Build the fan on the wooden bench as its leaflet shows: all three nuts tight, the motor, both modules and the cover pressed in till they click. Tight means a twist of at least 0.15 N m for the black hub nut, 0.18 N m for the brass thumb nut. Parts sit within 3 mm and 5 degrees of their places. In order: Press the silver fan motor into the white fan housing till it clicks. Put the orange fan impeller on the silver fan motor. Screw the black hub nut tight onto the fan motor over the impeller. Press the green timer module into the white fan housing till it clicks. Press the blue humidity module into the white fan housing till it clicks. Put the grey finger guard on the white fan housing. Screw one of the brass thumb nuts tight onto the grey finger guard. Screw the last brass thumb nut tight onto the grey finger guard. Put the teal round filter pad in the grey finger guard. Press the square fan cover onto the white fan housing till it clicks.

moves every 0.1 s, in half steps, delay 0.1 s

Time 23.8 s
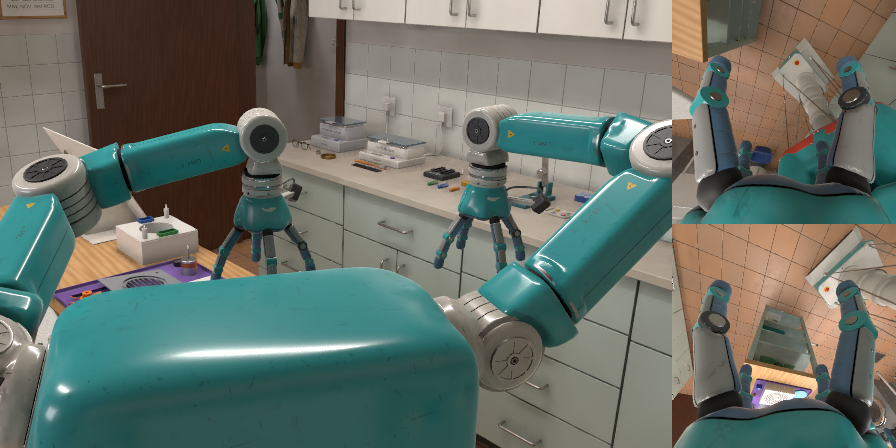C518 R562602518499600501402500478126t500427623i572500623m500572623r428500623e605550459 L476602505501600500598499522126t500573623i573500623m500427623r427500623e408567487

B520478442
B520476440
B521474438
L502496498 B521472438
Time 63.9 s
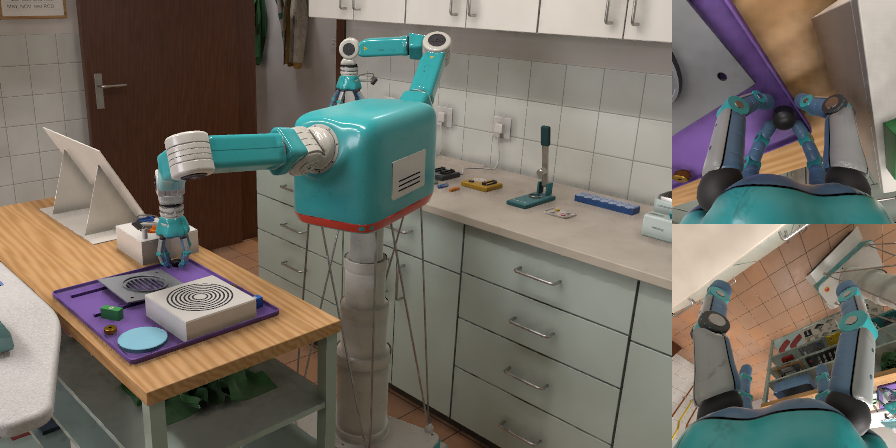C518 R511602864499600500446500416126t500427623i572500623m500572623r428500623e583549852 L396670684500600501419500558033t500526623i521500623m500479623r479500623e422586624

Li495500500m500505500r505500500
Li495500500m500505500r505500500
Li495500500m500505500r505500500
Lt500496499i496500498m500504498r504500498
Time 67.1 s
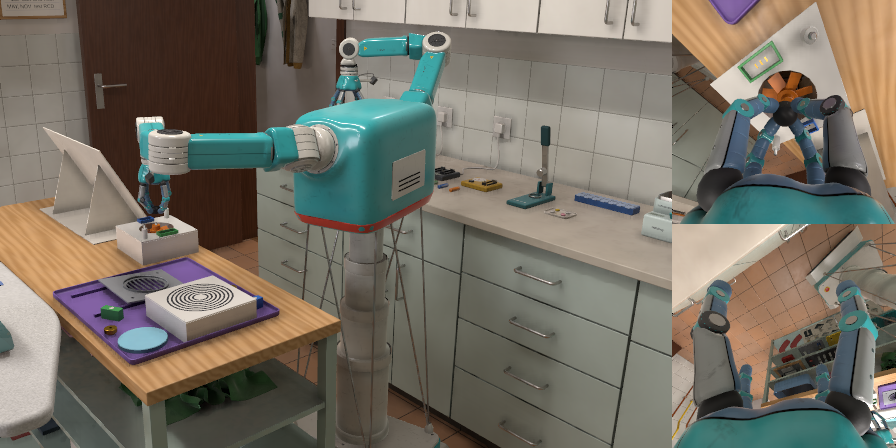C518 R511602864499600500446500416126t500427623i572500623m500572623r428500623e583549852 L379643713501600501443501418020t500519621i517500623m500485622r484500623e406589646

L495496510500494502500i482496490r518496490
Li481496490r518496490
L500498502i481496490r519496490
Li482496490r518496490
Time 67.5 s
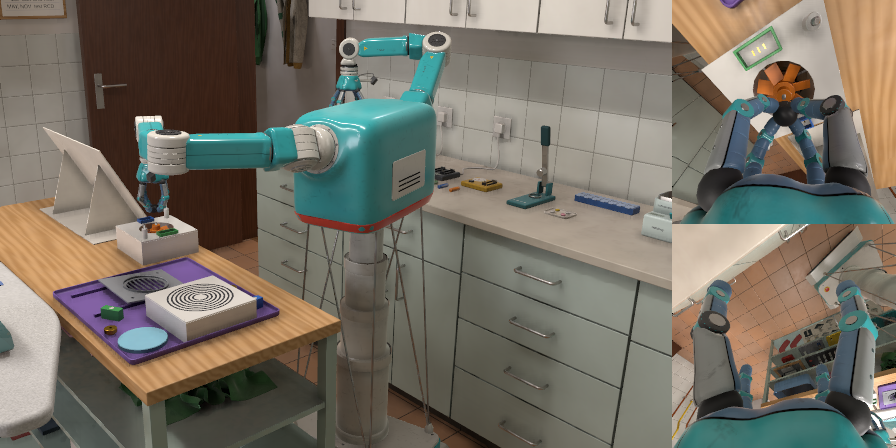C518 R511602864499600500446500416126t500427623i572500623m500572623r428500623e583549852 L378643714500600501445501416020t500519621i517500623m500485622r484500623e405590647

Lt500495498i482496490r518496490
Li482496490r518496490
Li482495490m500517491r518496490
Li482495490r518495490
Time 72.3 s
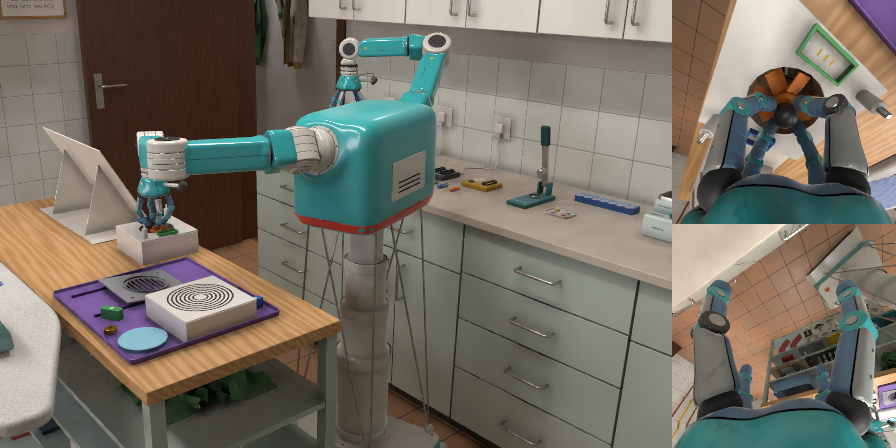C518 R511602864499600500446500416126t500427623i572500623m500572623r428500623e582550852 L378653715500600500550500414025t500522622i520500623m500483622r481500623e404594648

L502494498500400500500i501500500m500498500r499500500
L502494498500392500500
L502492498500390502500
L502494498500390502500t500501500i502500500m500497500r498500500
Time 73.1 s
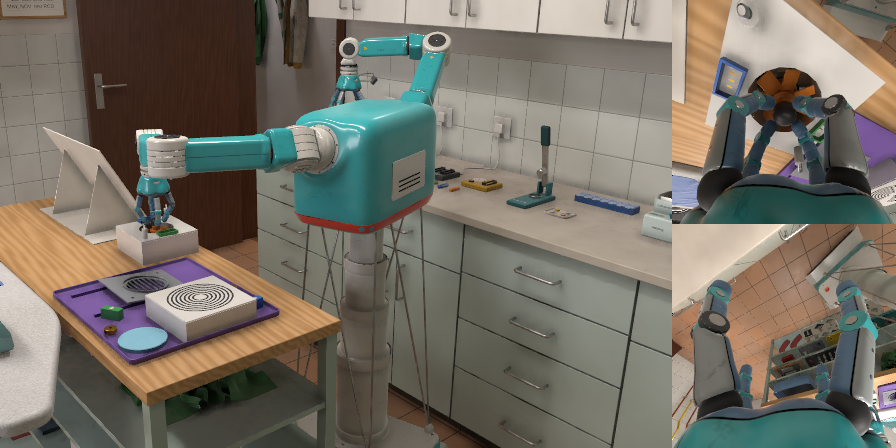C518 R511602864499600500446500416126t500427623i572500623m500572623r428500623e582549852 L378652714500600500581500559030t500522622i522500623m500478622r478500623e405593648

L502496500500390500500m500498501
L502496498500392502500r499500500
L502496498500392502500
L500496500500390500500
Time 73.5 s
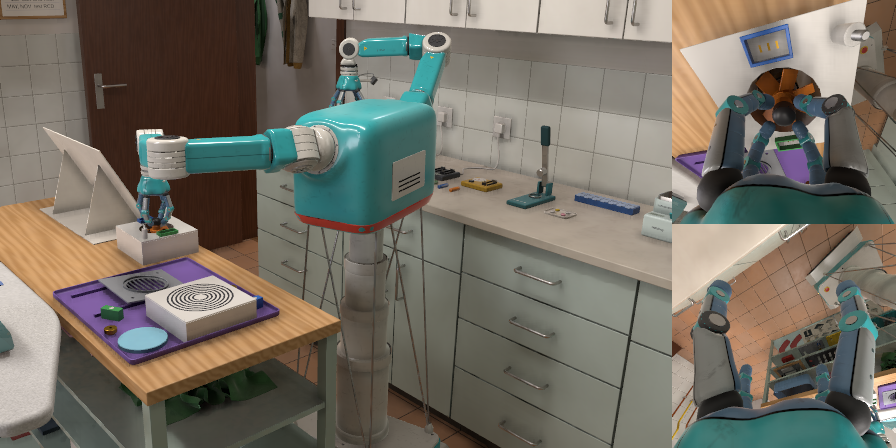C518 R511602864499600500446500416126t500427623i572500623m500572623r428500623e582549852 L378652714500600500511500599034t500523623i523500623m500476623r477500623e405593648

L500498500500390500500
L502498500500390500500
L502496500500392500500
L502496500498392500500
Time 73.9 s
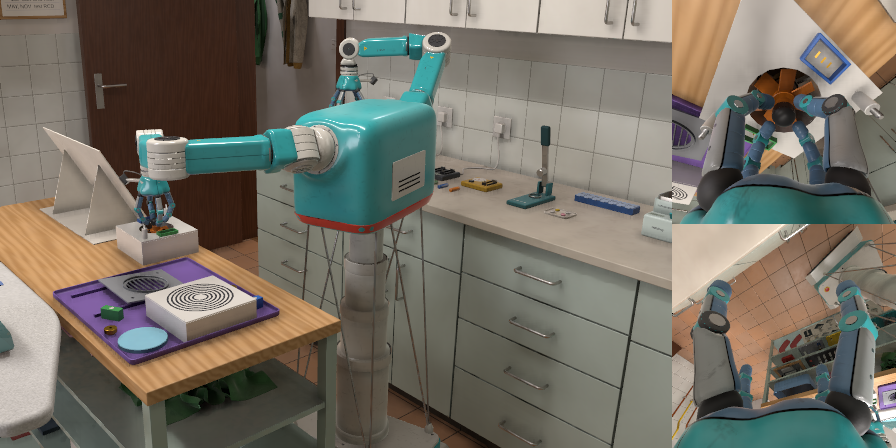C518 R511602864499600500446500416126t500427623i572500623m500572623r428500623e583549852 L378652714500600501434500575034t500523623i523500623m500476623r476500623e405593648

L500496500498390500500e500496500
L500496498500390502500
L502496498500390502500
L502498500500390500500
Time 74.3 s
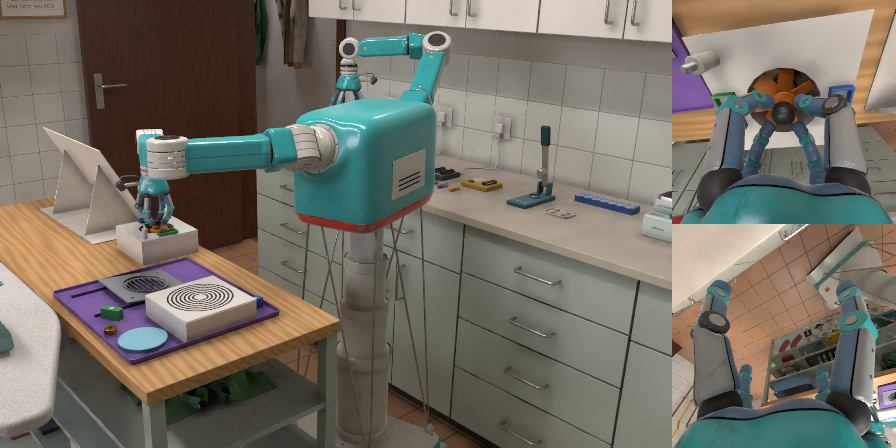C518 R511602864499600500446500416126t500427623i572500623m500572623r428500623e583549852 L378652714500600500400500500034t500524623i523500623m500476623r476500623e405593648

L500496500500392500500
L500496500500392500500e498492502
L502496498500390500500
L502496500500390500500
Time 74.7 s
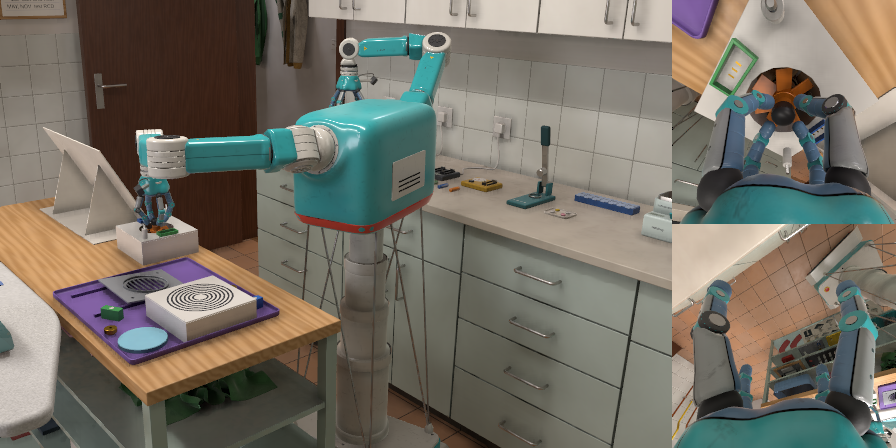C518 R511602864499600500446500416126t500427623i572500623m500572623r428500623e583550852 L378652714500600501432501426034t500524623i523500623m500476623r476500623e405592648

L500496500498390500500t500495500i496500500m500506499r505500500
L500498500498392500500
L502496500500416502500t500495500m500505500
L502496498500460502500t500495500i496500500m500504500r505500500
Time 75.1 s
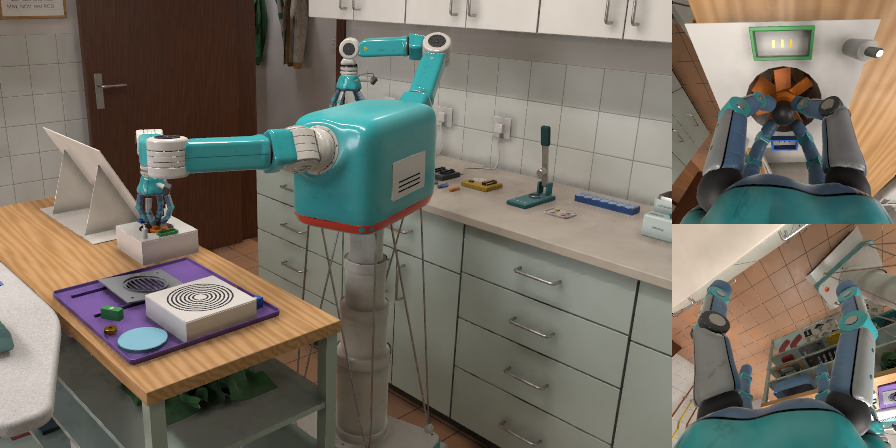C518 R511602864499600500446500416126t500427623i572500623m500572623r428500623e583550852 L378652715500600500502500400025t500519623i520500623m500481623r480500623e405593648

L502496498500514500500t500501500i496500500m500504500r505500500
L500498500500568498500t500501500i496500500m500501500r505500500
L500498500500600498500t500496498i496500498m500505498r504500498
L502500500500608500500t500490496i489500494m500511494r511500494
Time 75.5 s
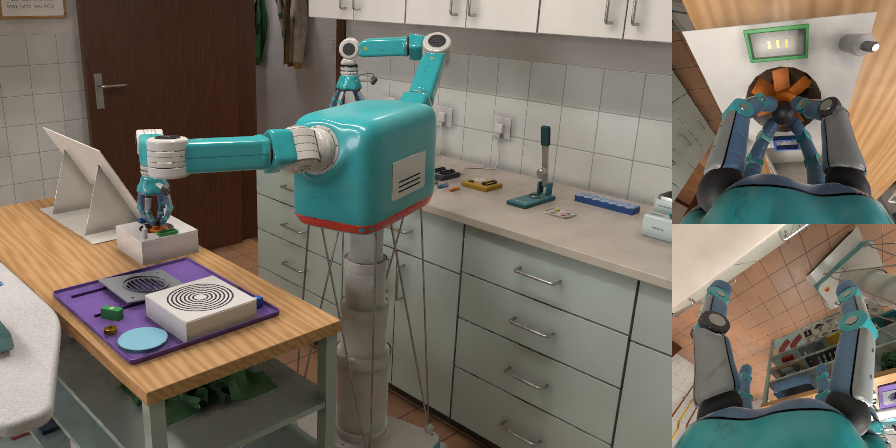C518 R511602864499600500446500416126t500427623i572500623m500572623r428500623e582550852 L378652715501600500462500407023t500519623i519500624m500482623r483500624e405593648

L502500498502610500500t500486494i483500491m500518491r517500490
L502498498502610500500t500487494i483500491m500518490r517500490
L502496500500610500500r517500491
L502496500500610500500
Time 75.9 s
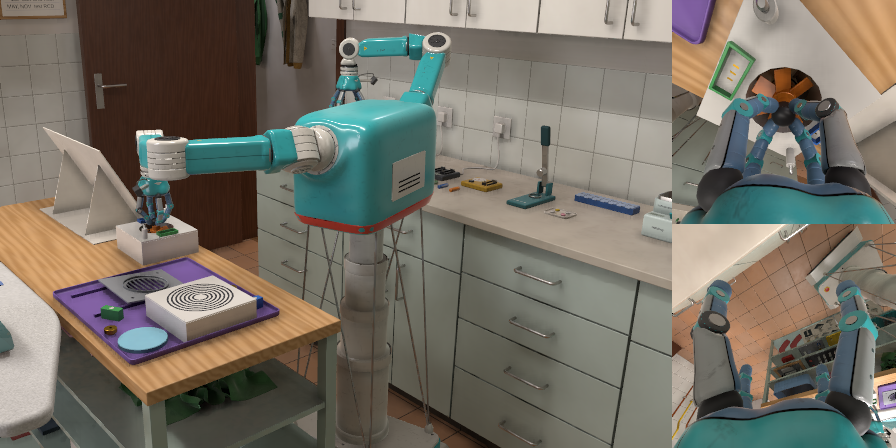C518 R511602864499600500446500416126t500427623i572500623m500572623r428500623e582550852 L378652715500600500406500466020t500517623i517500622m500483622r484500622e405593648

L500496500500610500500m500517491e500492500
L500496498500610500500
L500496498500610500500
L500496500500608500500
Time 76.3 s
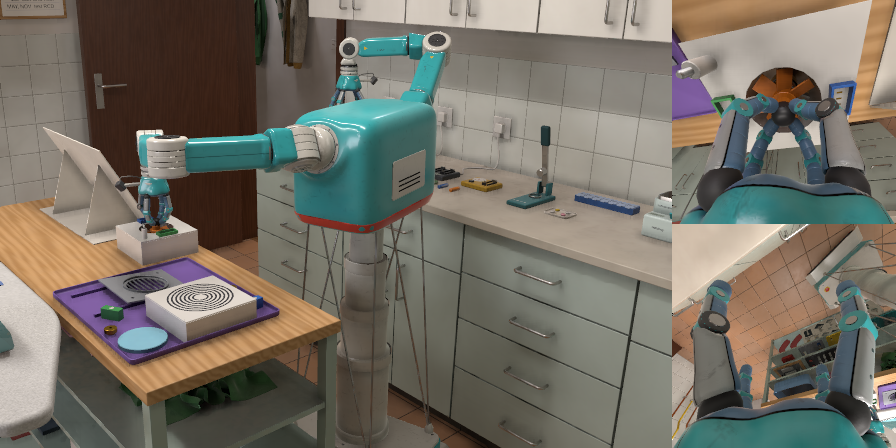C518 R511602864499600500446500416126t500427623i572500623m500572623r428500623e582549852 L378652714500600500412500547020t500517623i517500622m500483622r484500622e405593648

L500496500500608500500
L502496500500610498500
L502496500500610498500
L502496500502610500500
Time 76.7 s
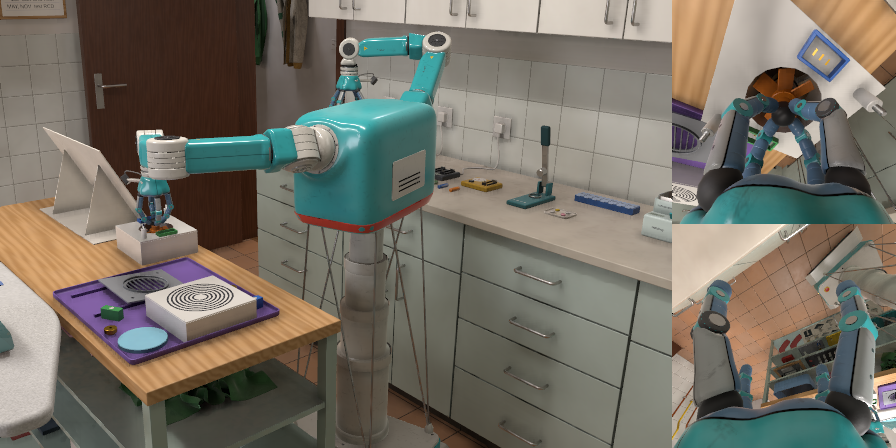C518 R511602864499600500446500416126t500427623i572500623m500572623r428500623e583549852 L378653714500600500475500597020t500516623i517500622m500483622r484500622e405593648

L502496500502610500500
L500496500500610500500
L500496500500608500500
L502496500500608500500
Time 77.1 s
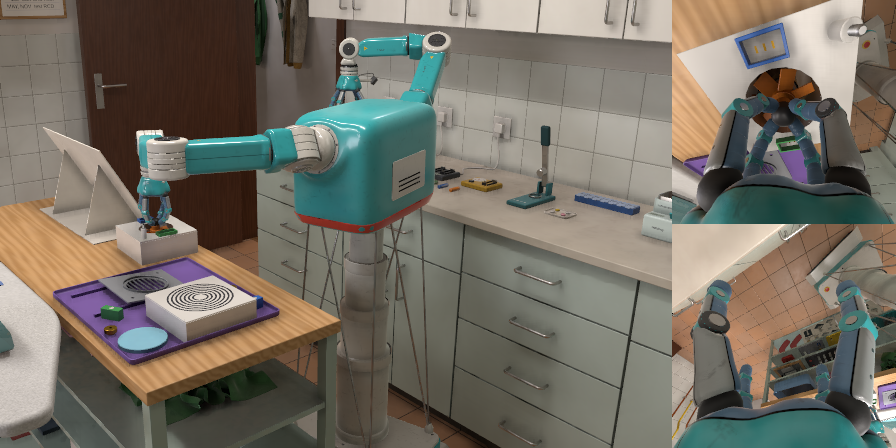C518 R511602864499600500446500416126t500427623i572500623m500572623r428500623e583549852 L378653714500600501555500584020t500517623i517500622m500483622r484500622e405594648

L502496500500610500500
L502496500500610498500i484499492r516499492
L502496500500610498500e500494500
L502498500500610500500i484499492r516499492
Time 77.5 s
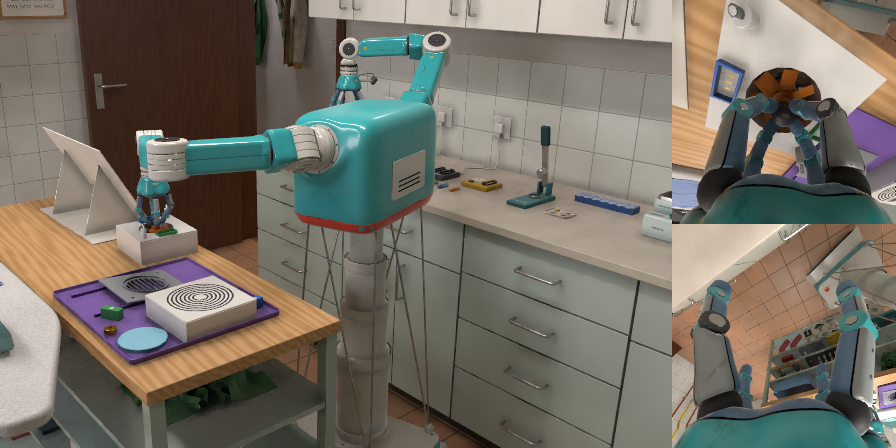C518 R511602864499600500446500416126t500427623i572500623m500572623r428500623e583549852 L378653714501600500599499515020t500517623i517500622m500483622r484500623e405593648

L502498500500608500500i484499492r516499492
L502496500500610500500i484499492r516499491
L502496500500610500500t500494497i492499496m500509496r508499496
L502498500500608500500t500501500i499500500m500501500r501500500
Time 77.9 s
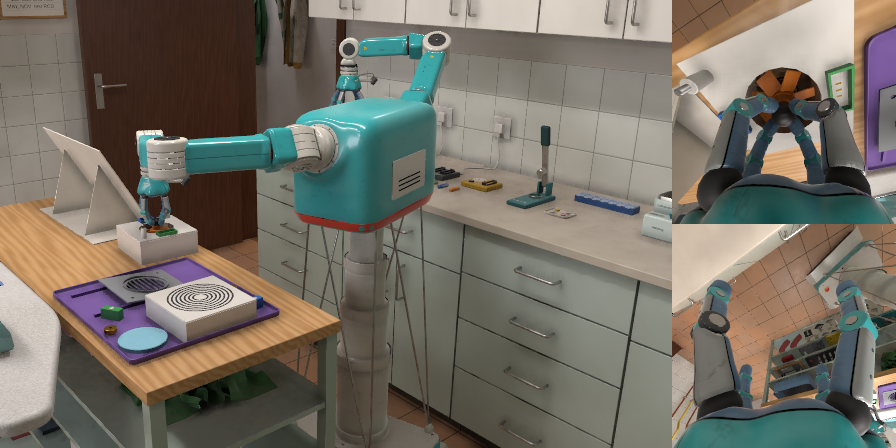C518 R511602864499600500446500416126t500427623i572500623m500572623r428500623e583549852 L378653715500600500578500437020t500517623i517500622m500483622r484500623e405593648

L502498498500584500500t500502500i501500500m500499500r499500500
L502498498500540500500t500502500i503500500m500497500r498500500
L502498498500510500500t500503500i504500500m500497500r497500500
Lt500504500i504500500m500497500r496500500
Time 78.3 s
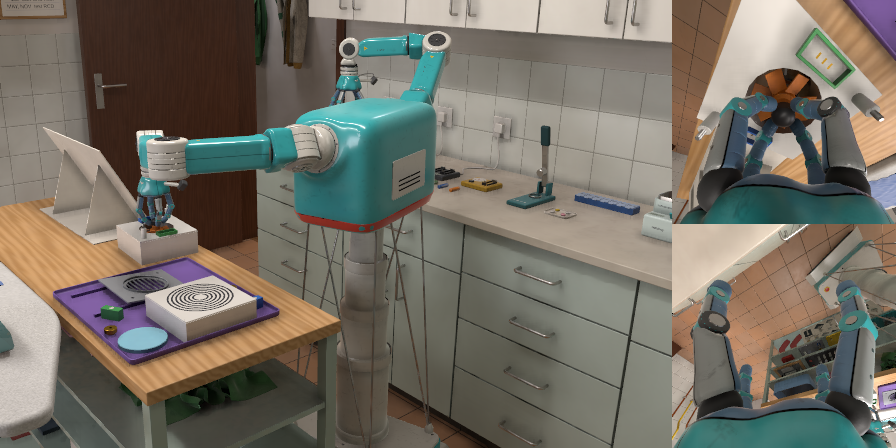C518 R511602864499600500446500416126t500427623i572500623m500572623r428500623e583549852 L378653714500600500548500412026t500520623i520500623m500480623r481500623e405594648

L500496500t500503500i502500500
Lr497500500
L500496500500476500500t500501500i501500500m500498500
L500494500500432500500t500501500
